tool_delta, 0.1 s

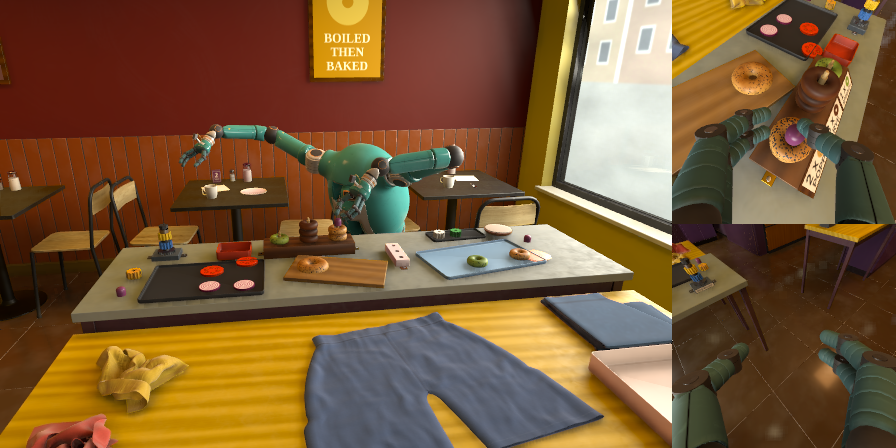R -715 434 2148, -43 56 -70, -85 0 53, 79, tips 0 -48 146, 12 47 147, -12 48 147. L 18 505 1561, -63 66 -40, -58 -6 81, 28, tips 0 23 145, 12 -22 146, -12 -23 146. Base. Camera 1514, 0 33 94, 100 0 0

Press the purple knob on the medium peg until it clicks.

R500500500500500500501t500500500i500500500m500501500 L493495504500500500499t500500500i500501500m500500501 B500500500
